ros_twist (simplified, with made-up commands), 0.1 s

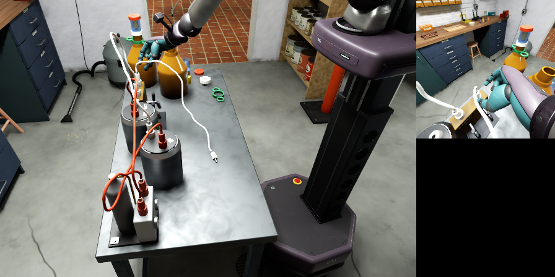R 667 -334 244, 60 16 -78, 27 -96 2, 22, tips 15 21 124, 15 73 126, 6 44 74, -10 41 66, -22 39 60. Base. Camera 754 671 726, -24 -72 -65, -95 32 0

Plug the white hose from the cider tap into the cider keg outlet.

twist: {linear: {x: -0.157, y: 0.096, z: 0.065}, angular: {x: -0.03, y: -0.41, z: 0.43}}
gripper: {position: 0.022}
thumb: {thumb_x: 0.000, thumb_y: 0.000, thumb_z: 0.000}
index: {index_x: 0.000, index_y: 0.000, index_z: 0.000}
middle: {middle_x: 0.000, middle_y: 0.000, middle_z: 0.000}
ring: {ring_x: 0.000, ring_y: 0.000, ring_z: 0.000}
little: {little_x: 0.000, little_y: 0.000, little_z: 0.000}
cmd_vel: {linear: {x: 0.000, y: 0.000}, angular: {z: 0.00}}
